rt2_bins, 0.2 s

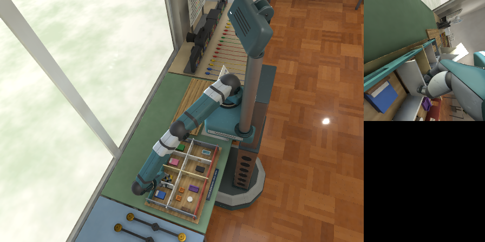R 290 454 867, -46 -2 -89, 6 -100 -1, 0, tips 15 39 124, 21 55 126, 5 55 125. Base. Camera -114 826 2203, 29 -50 -82, -93 -34 -12

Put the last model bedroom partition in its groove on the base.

0 128 128 125 128 128 128 255 128 128 128 128 128 128 128 128 128 128 128 128
